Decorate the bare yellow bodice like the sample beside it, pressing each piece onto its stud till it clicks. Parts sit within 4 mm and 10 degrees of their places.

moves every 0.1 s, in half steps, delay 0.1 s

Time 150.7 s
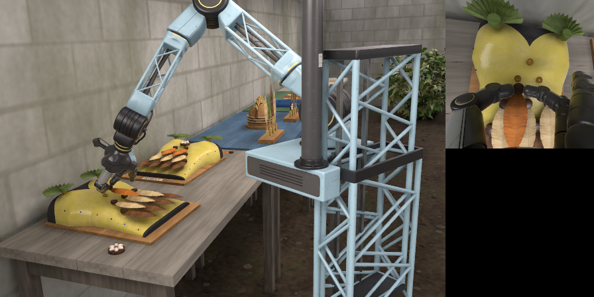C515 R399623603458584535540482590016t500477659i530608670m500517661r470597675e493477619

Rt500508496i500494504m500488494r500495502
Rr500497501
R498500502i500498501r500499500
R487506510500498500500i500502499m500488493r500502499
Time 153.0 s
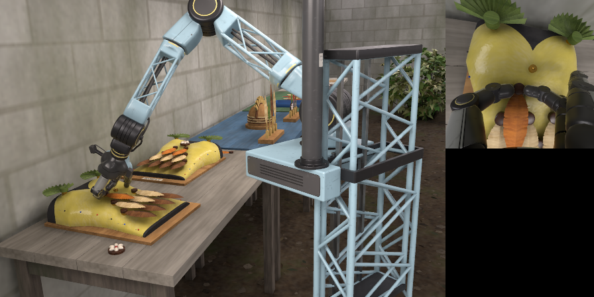C515 R394629606456583534538482591016t500478658i530606672m500517661r470595676e489483622

R502524502
R504524501
R504522501
R504514501
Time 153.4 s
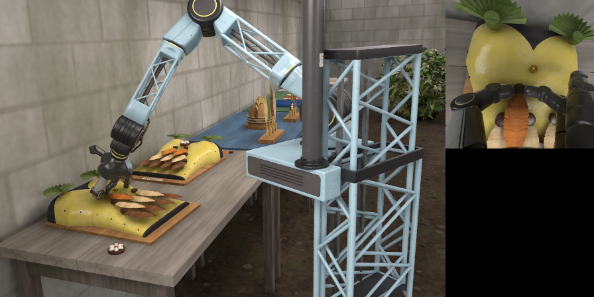C515 R394629606456583534538482591017t500478657i530606672m500518660r470595676e488484622

R504504501
R504496499
R504492499
R502490500
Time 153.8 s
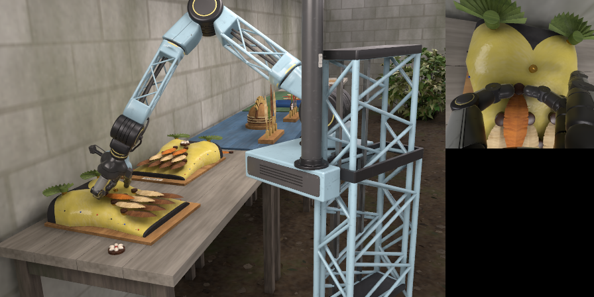C515 R394629606457584534538482591016t500478658i530606672m500517661r470595676e489483621

R502492500
R502492500
hold
Rt500512493i500501499m500481488
R502494500t500504498i500501500m500493497
R502496500t500499500i500501500m500501500
hold
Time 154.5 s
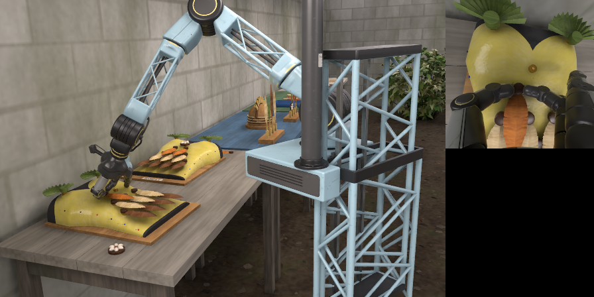C515 R394629606457584534538482591016t500477659i530605672m500516662r470595676e489483621

R502498500t500499500m500502500
R502496500t500498500i500502499m500503500r500504498
R500488500t500496500i500508494m500506499r500516491
R500476500t500493500i500514489m500508499r500517491
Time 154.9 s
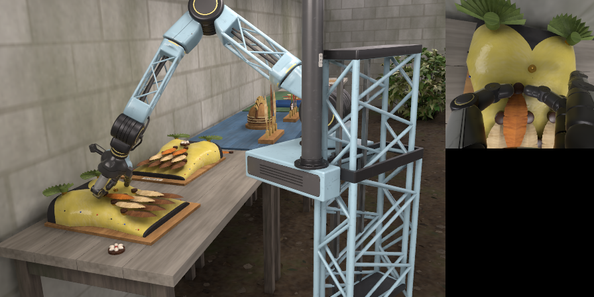C515 R395628606457584534538482591019t500477658i530606672m500518662r470596676e489482621

R505466503t500492500i500513490m500509499r500516490
R516456526t500495499i500511491r500515489
R530450552t500498500i500507494r500512491e554458522
R546462576r500508493
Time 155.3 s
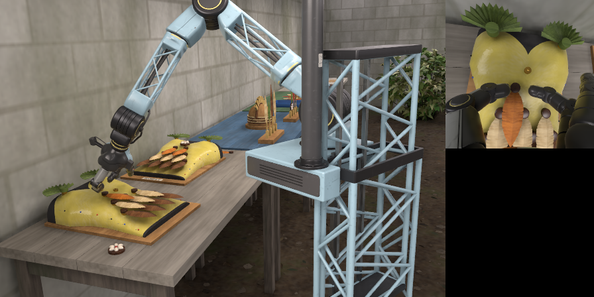C515 R396621608457583534538482591035t500470658i530620661m500527660r470616664e494477621

R553476591r500503497
R556488597500500502500i500501499r500503498
R558492598r500503497
R557494596r500504496
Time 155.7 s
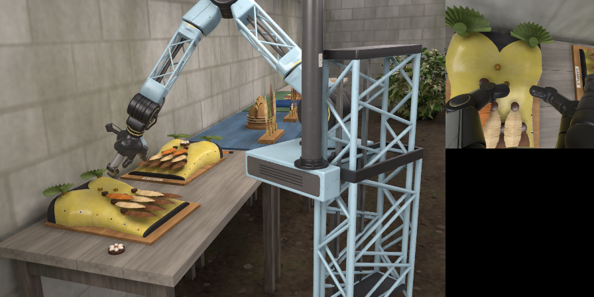C515 R406615626456583534538483591036t500469658i530624657m500529660r470621660e508469628

R556494599r500502498
R558498598e554486534
R556496599e554488534
R557496596e551490530
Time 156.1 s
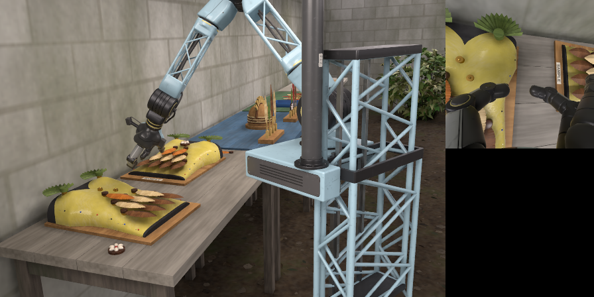C515 R419614647456583534538483591036t500469658i530624657m500529660r470624657e520465635

R556496597
R556496597502502502500
R557496596
R557496596
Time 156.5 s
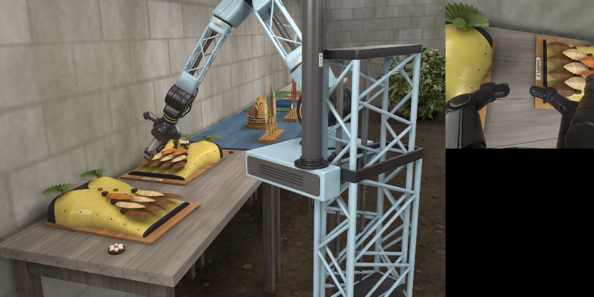C515 R431613668456583534538483591036t500469658i530624657m500529660r470625657e531462641

R558496598
R556498599
R556496597
R557496596500500502500
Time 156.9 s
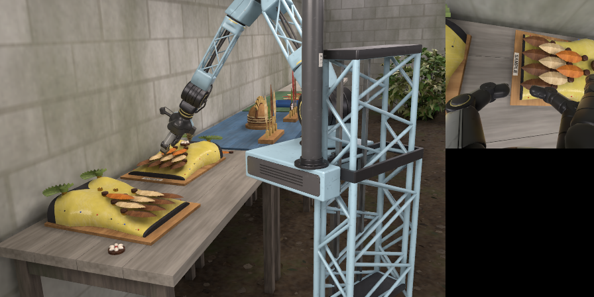C515 R443612689455583535538483591036t500469658i530624657m500529660r470625657e541462646

R557496596
R558496598
R556496597502500500500
R556494597
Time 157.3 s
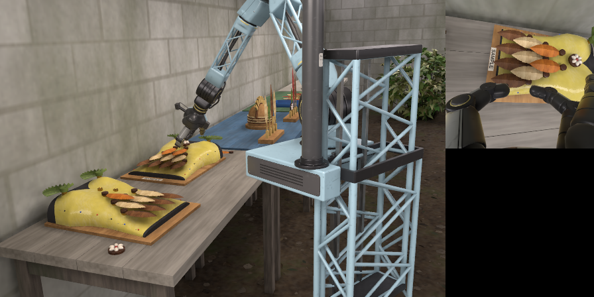C515 R456612710455582534538483591036t500469658i530624657m500529660r470625657e550463652

R556494597
R556494597500500502500
R556496597
R558496598
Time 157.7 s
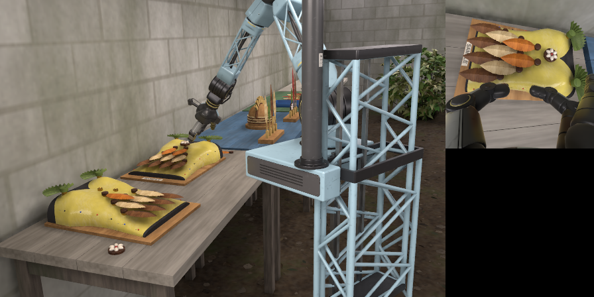C515 R468611730454582534538483591036t500469658i530624657m500529660r470625657e555465656

R555494595e509518521
R555494595e510520523
R557496596502502502500e511524529
R557496596
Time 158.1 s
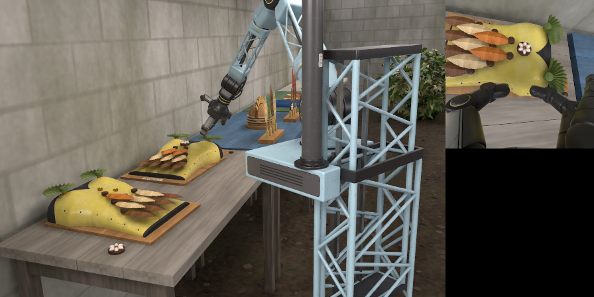C515 R480610751454582534538483591036t500469658i530624657m500529660r470625657e557469661

R555496595
R556498597
R556500597502500502500
R555506595
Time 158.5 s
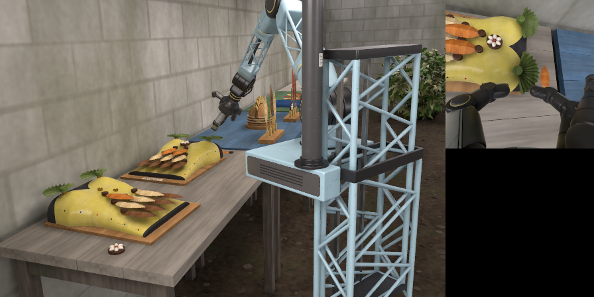C515 R493610772454582535538483591036t500469658i530624657m500529660r470625657e559476668

R555518593
R550542585
R542564574
R536582561
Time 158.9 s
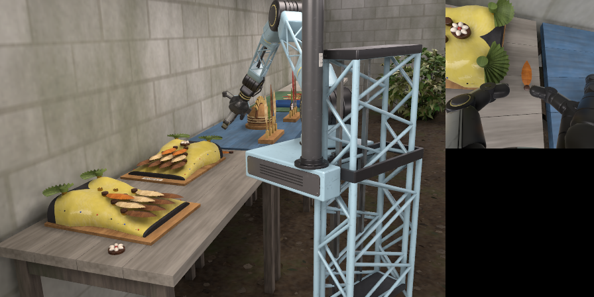C515 R504614792453581535538483591036t500469658i530624657m500529660r470625657e562488678

R528590548
R517580534
R512560522
R507530509
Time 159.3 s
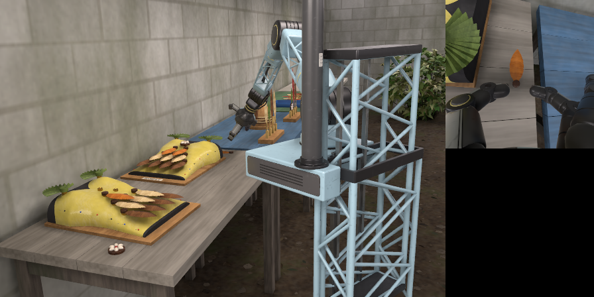C515 R511632803453581535538483591036t500469658i530624657m500529660r470625657e565506689

hold
hold
hold
R483532505
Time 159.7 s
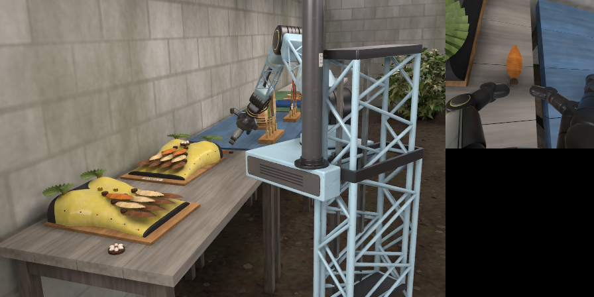C515 R512636804453581535539483591036t500469658i530624657m500529660r470625657e566509690

R469560509
R473568506
R488550504
R500532502
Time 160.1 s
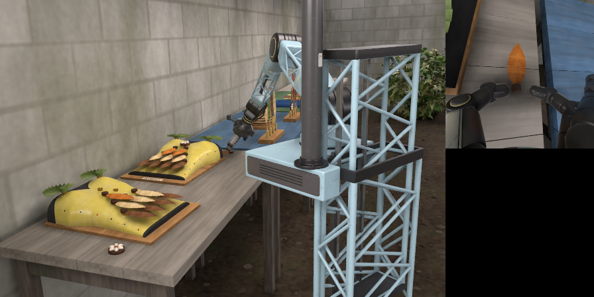C515 R507646806453581535538483591036t500469658i530624657m500529660r470625657e563517693

R502524502
R502512500
hold
hold
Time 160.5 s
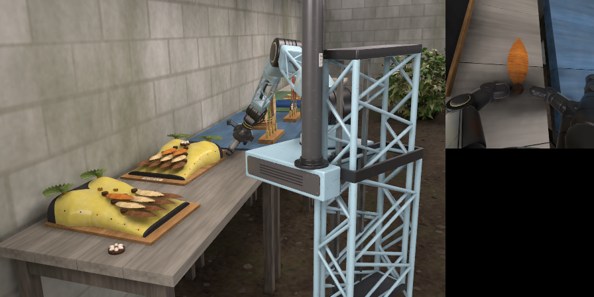C515 R507651806453581536539483591036t500469658i530624657m500529660r470625657e564521695

R498502500t500501500m500498499
R496502501t500505500m500495499
Rm500495500
Rm500495500
R500502500t500503500m500495500
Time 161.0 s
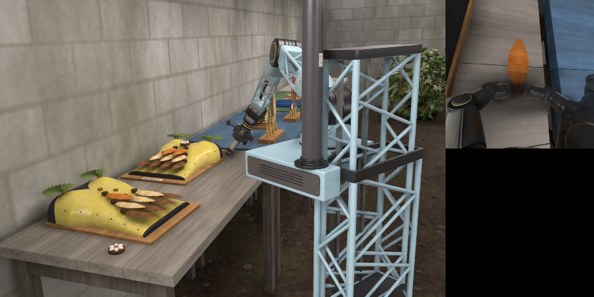C515 R507651806453581535539483591029t500473658i530624657m500525660r470625657e563521695

Rm500495500
Rt500503500m500495500
Rt500503500m500495500
Rt500504500m500495500
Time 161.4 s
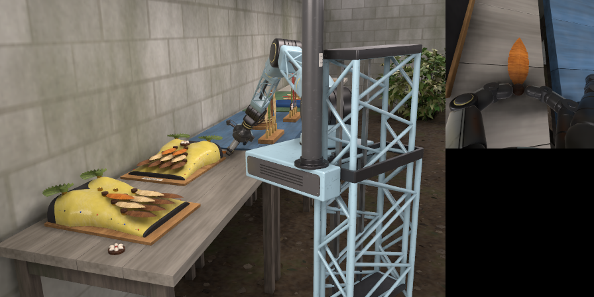C515 R507651806453581535539483591021t500476657i530624657m500519660r470625657e563521695

R500498500t500504500m500495500
R500490500t500501499i500499501m500496498r500499501
R500478500t500506496i500494505m500487492r500494505
R500454498t500507495i500493506m500486491r500493506
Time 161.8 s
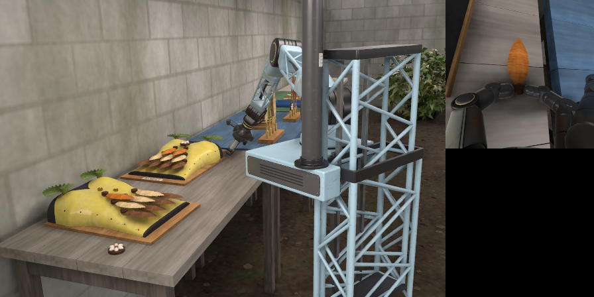C515 R507651806453581536539483591017t500477658i530624657m500517661r470625657e563521695

R500434498500498500500t500506497i500492506m500490494r500492506
R499412492500496500500t500507496i500492506m500489494r500492506
R499398482500494500500t500506497i500492506m500490495r500492506e495424466
R500392472500492500500t500507496i500492505m500489494r500492505
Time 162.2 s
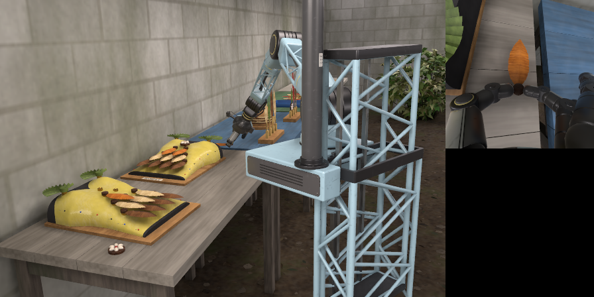C515 R507637805452581535538483591017t500477658i530615664m500516660r470616664e563511691

R498394464500490500500t500508495i500492505m500487492r500492505
R499406452500484500500t500510495i500492505m500484491r500492505
R496418434498478500500t500511494i500492505m500482489r500492505
R495440416498472498500t500513493i500492504m500480488r500492505
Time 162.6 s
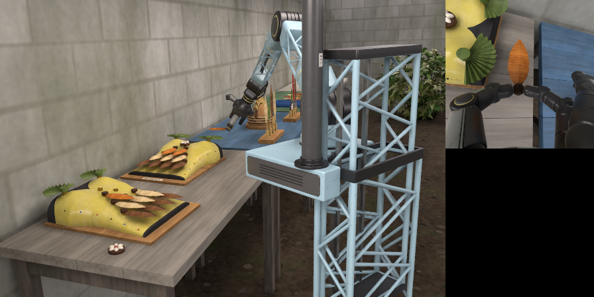C515 R506615797450580532530482593017t500477658i530606671m500516660r470606670e565494682

R495462402498468498500t500514492i500493504m500478486r500493504
R494482394498466500500i500494503
R496492393498464500500t500516491m500476486
R493496392498464500500
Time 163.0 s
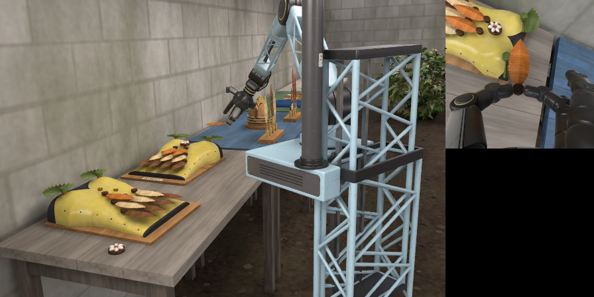C515 R505605777445581520509482598016t500477658i530597676m500516660r470598675e571480674

R489498392498464500500
R489500390498462500500
R487502391498462500500
R487504393498462500500
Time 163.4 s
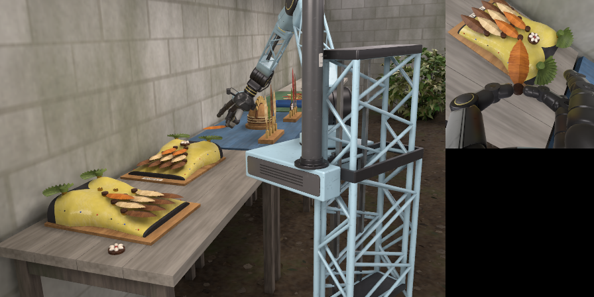C515 R503604753441581505483481597016t500477658i530595676m500516661r470597676e577473668

R485504391498462498500
R483504391498460498500
R482504400498462500500e490486485
R488504439498476500500e491494491
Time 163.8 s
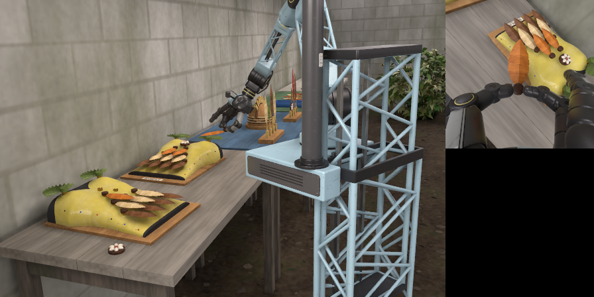C515 R500605730442581489457482589016t500477658i530595676m500516661r470597676e578468663

R495504479
Rt500515492i500499500m500478487r500499500
R500500500t500512494i500497501m500484491r500498501
R497500492498496500500t500508496i500497501m500488494r500497501
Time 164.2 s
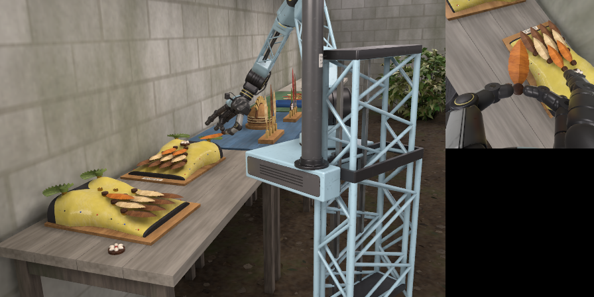C515 R498605722444581483448482584016t500477658i530595676m500516661r470596676e577467661

R489502457498484500500i500499500
R481504420500470500500i500501500r500499500
R475502403500464500500t500509495m500487493
R470502401500462498500t500511494i500502499m500485491
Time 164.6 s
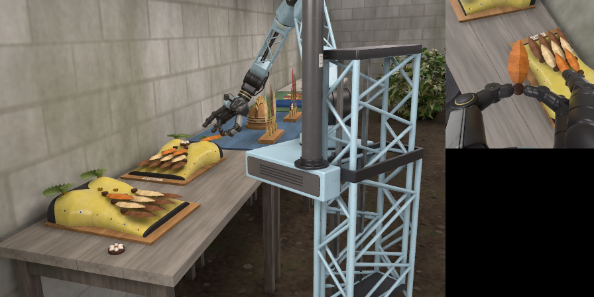C515 R496606713446580476439482577016t500477658i530593677m500516661r470593677e576467661

R469504406500462498500t500512494m500482490
R466504410500462500500t500513493m500480488
R464504412498460500500t500515492m500478486
R463504417498460500500t500516491m500476485
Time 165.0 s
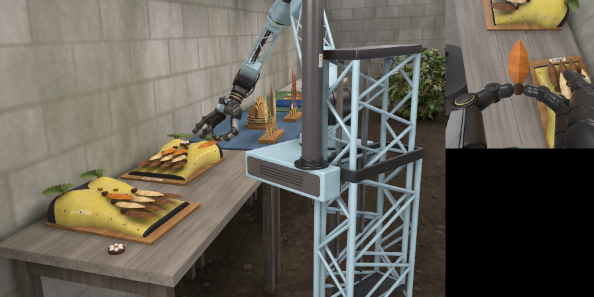C515 R490606692455581462420482557016t500477658i530594676m500516661r470594677e571465658

R457504418500462500500
R455502420500462498500
R454502424500462498500t500513492i500499501m500480488r500499500
R450504427498462500500t500510495i500496502m500486492r500497501
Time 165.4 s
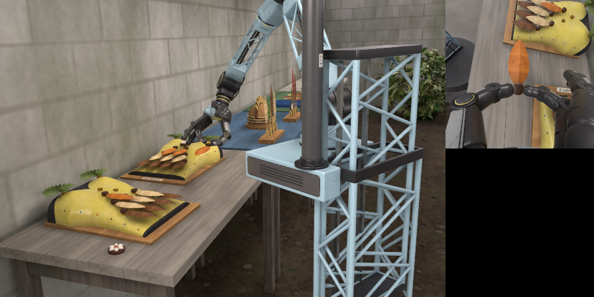C515 R481607674468581451407482531016t500477659i530595676m500516661r470594677e563465658

R448504429498462500500t500508495i500498501m500488493r500499501
R445502434500462500500
R441502436500462500500i500501499r500501499
R442502438500462500500
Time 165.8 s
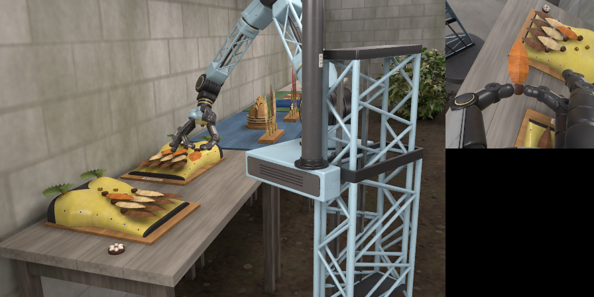C515 R470608658484581443402482503016t500477658i530592677m500516661r470593677e551468658

R438502443500464500500
R436504441500464500500t500509496i500502500m500487493r500502499
R435504443500462500500t500508496m500488493
R433502448500462500500
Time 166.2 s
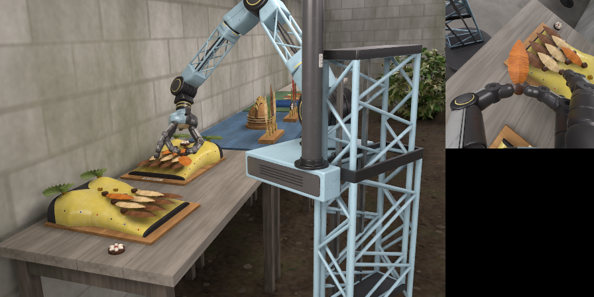C515 R457608646500581441405483476016t500477658i530594676m500516661r470593676e537473658

R430502450500464500500t500509495m500487492
R428502453500464500500t500510495m500484491
R428504453500462500500m500485492r500500501
R426504455500462500500t500509495m500487492
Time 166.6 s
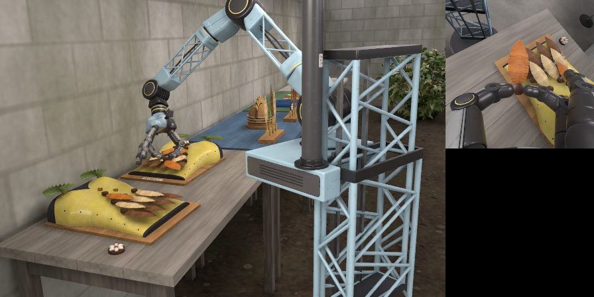C515 R443609635517581443415483450016t500477658i530595677m500516661r470594676e520481656

R425504457500462500500t500510495m500484491
R425504457500462502500t500512494m500482490
R425510457500462502500t500513493m500480488r500500499
R423516459500464500500t500515492m500478486
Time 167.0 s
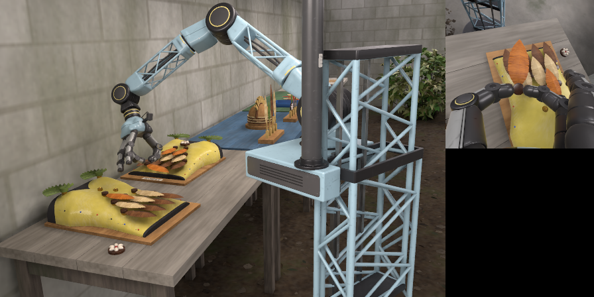C515 R427610626533580450433482428016t500477658i530595677m500516661r470594677e502493651

R423528461500464500500t500516491m500476484
R427540463502466500500
R454550475502476502500
R480552489500490502500
